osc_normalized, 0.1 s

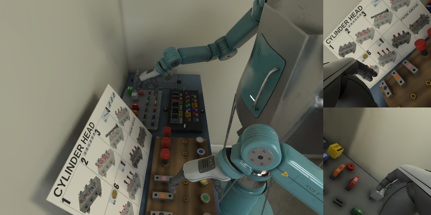R 510 -242 77, 6 -1 -100, 99 -10 6, 45, tips 16 6 124, 15 89 125, 6 43 74. L 305 274 147, -3 0 -100, -100 0 3, 96, tips 15 12 123, 21 -106 124, 4 -106 125. Base. Camera 374 547 647, 6 -76 -64, -100 -8 0

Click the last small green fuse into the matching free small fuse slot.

[-0.004, 0.002, -0.017, 0.000, 0.000, 0.000, 0.42, 0.000, 0.019, -0.001, 0.000, -0.026, -0.003, 0.000, 0.000, 0.000, 0.000, 0.000, 0.000, 0.000, 0.000, 0.000, -1.00, 0.000, 0.000, 0.000, 0.000, 0.000, 0.000, 0.000, 0.000, 0.000, 0.000, 0.000, 0.000]
